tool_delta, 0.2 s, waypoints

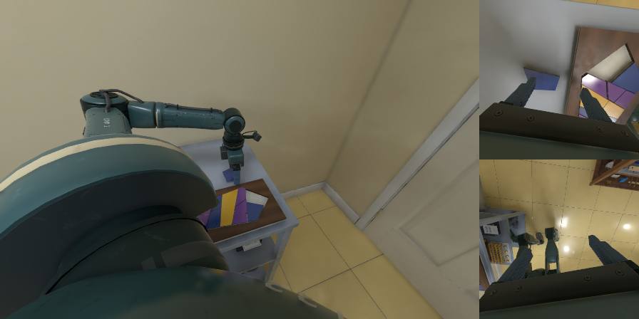R 393 205 -113, 0 100 0, 62 0 -78, 110. L -19 441 453, 0 100 0, 19 0 -98, 86. Base. Head 52 40. Camera 501, 0 64 77, 100 0 0

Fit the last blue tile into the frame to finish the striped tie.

R500500500 L492476509500500464500 B500500500
